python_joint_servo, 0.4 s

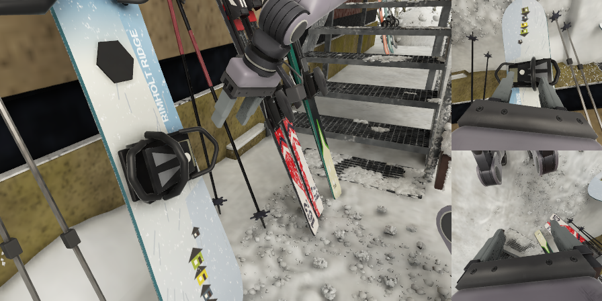R joints 111 7 -83 95 -68 97 -89, 341 20 775, 0 0 -100, 0 100 0, 94. L joints 107 22 102 97 108 65 74, 293 704 633, 38 33 -86, -40 90 17, 52. Torso joints 49. Camera -295 852 842, 88 -20 -42, -24 -97 -4
right.servo_j([1.942, 0.114, -1.448, 1.655, -1.187, 1.693, -1.553])
right.gripper.move(0.094)
left.servo_j([1.875, 0.378, 1.783, 1.696, 1.885, 1.127, 1.297])
left.gripper.move(0.052)
torso.move(0.049)

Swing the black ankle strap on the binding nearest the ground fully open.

right.servo_j([1.942, 0.113, -1.448, 1.654, -1.187, 1.694, -1.554])
left.servo_j([1.737, 0.489, 2.003, 1.444, 2.259, 0.858, 1.330])
